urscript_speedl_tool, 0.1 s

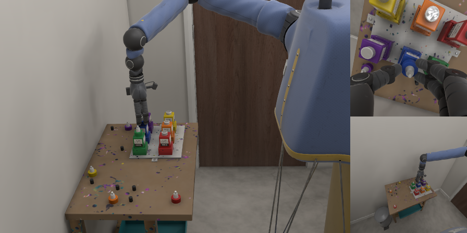R -199 826 1586, 0 100 -1, 22 -1 -98, 24, tips 0 -24 176, 15 23 178, -15 22 177. Base. Camera 946, -3 46 89, 100 6 0

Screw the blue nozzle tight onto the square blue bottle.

speedl(in_tool([0.002, 0.004, 0.001, -0.03, -0.01, 1.76]), a=5)
rq_move(239)
set_thumb([0.000, 0.000, 0.000])
set_index([0.000, 0.000, 0.000])
set_middle([0.000, 0.000, 0.000])
set_base([0.000, 0.000, 0.00])
